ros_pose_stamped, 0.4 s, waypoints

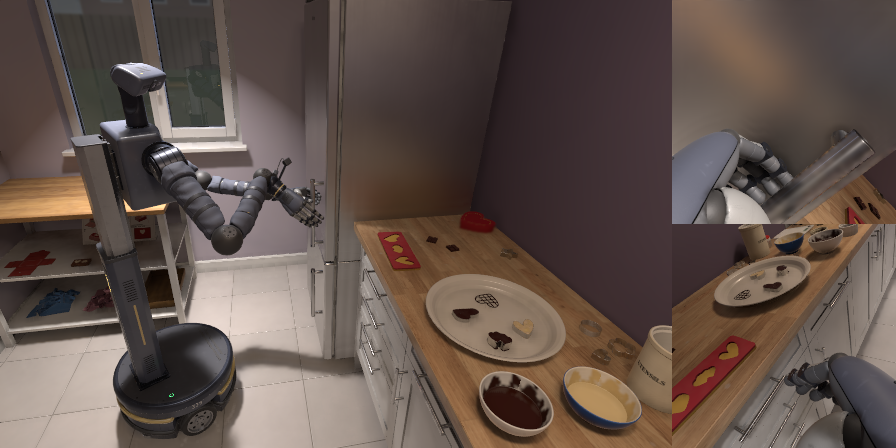R 495 -447 152, 76 -10 -64, -21 -97 -9, 96, tips 15 -12 123, 21 106 124, 4 106 125, -13 107 122, -28 104 102. L 662 -224 83, 24 -96 -14, -97 -24 0, 42, tips 15 -18 124, 21 -75 125, 4 -76 125, -12 -75 122, -28 -78 109. Base. Camera -275 -1502 764, 57 68 -45, 78 -63 2
right_pose: {position: {x: 0.4948, y: -0.4468, z: 0.1522}, orientation: {x: 0.898, y: -0.115, z: 0.425, w: 0.002}}
right_gripper: {position: 0.0960}
right_thumb: {thumb_x: 0.0150, thumb_y: -0.0121, thumb_z: 0.1231}
right_index: {index_x: 0.0211, index_y: 0.1057, index_z: 0.1242}
right_middle: {middle_x: 0.0040, middle_y: 0.1064, middle_z: 0.1253}
right_ring: {ring_x: -0.0125, ring_y: 0.1067, ring_z: 0.1216}
right_little: {little_x: -0.0282, little_y: 0.1044, little_z: 0.1022}
left_pose: {position: {x: 0.6624, y: -0.2240, z: 0.0833}, orientation: {x: 0.595, y: -0.463, z: 0.518, w: 0.405}}
left_gripper: {position: 0.0417}
left_thumb: {thumb_x: 0.0152, thumb_y: -0.0185, thumb_z: 0.1244}
left_index: {index_x: 0.0209, index_y: -0.0746, index_z: 0.1254}
left_middle: {middle_x: 0.0041, middle_y: -0.0759, middle_z: 0.1248}
left_ring: {ring_x: -0.0124, ring_y: -0.0751, ring_z: 0.1217}
left_little: {little_x: -0.0276, little_y: -0.0784, little_z: 0.1094}
base: {forward: 0.0000, left: 0.0000, turn_left: 0.000}

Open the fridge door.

right_pose: {position: {x: 0.4952, y: -0.4467, z: 0.1517}, orientation: {x: 0.898, y: -0.115, z: 0.425, w: 0.002}}
right_thumb: {thumb_x: 0.0149, thumb_y: -0.0120, thumb_z: 0.1231}
right_index: {index_x: 0.0211, index_y: 0.1056, index_z: 0.1243}
right_middle: {middle_x: 0.0039, middle_y: 0.1063, middle_z: 0.1253}
right_ring: {ring_x: -0.0126, ring_y: 0.1067, ring_z: 0.1216}
left_pose: {position: {x: 0.6622, y: -0.2241, z: 0.0833}, orientation: {x: 0.595, y: -0.463, z: 0.518, w: 0.405}}
left_gripper: {position: 0.0290}
left_thumb: {thumb_x: 0.0153, thumb_y: -0.0248, thumb_z: 0.1244}
left_index: {index_x: 0.0209, index_y: -0.0663, index_z: 0.1254}
left_middle: {middle_x: 0.0041, middle_y: -0.0691, middle_z: 0.1258}
left_ring: {ring_x: -0.0124, ring_y: -0.0667, ring_z: 0.1217}
left_little: {little_x: -0.0276, little_y: -0.0717, little_z: 0.1094}
base: {forward: 0.0004, left: 0.0000, turn_left: 0.000}
